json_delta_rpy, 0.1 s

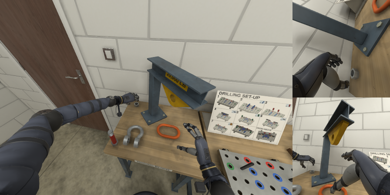R 400 -149 183, 71 54 -46, 65 -24 72, 96, tips 15 -12 123, 21 106 124, 4 106 125, -13 107 122, -28 104 102. L 728 175 88, 61 -8 -79, -33 88 -35, 60, tips 15 -9 124, 21 -84 126, 4 -84 125, -12 -85 122, -28 -87 109. Base. Camera 135 8 646, 76 7 -64, 10 -100 0

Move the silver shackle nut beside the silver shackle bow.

{"left": {"position": {"x": 9.9, "y": -4.8, "z": -11.2}, "rotation": {"roll": 6.5, "pitch": -0.4, "yaw": -2.4}}}
